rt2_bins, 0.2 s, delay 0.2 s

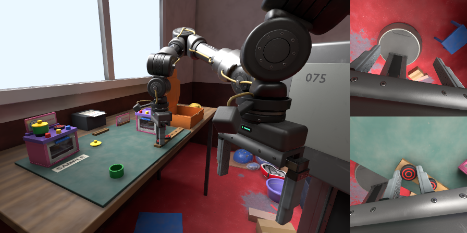R 287 -483 833, 0 0 -100, -10 -100 0, 32. L 314 -39 931, 0 0 -100, 0 -100 0, 110. Camera 537 125 1122, -44 -85 -28, -89 46 2

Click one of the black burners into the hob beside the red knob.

0 128 127 141 128 128 130 192 128 128 128 128 128 128 0
